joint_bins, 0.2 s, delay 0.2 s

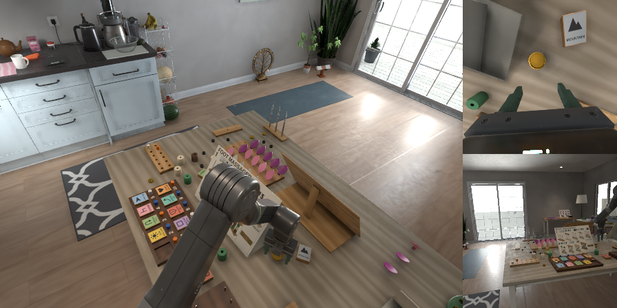R joints -18 56 78 0 46 -12, 606 110 101, 0 0 -100, 50 -87 0, 72. Torso joints 532. Base. Camera 164 -209 1042, 42 63 -65, 84 -54 3

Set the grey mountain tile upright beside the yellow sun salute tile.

134 148 88 127 148 114 167 128 128 128 128
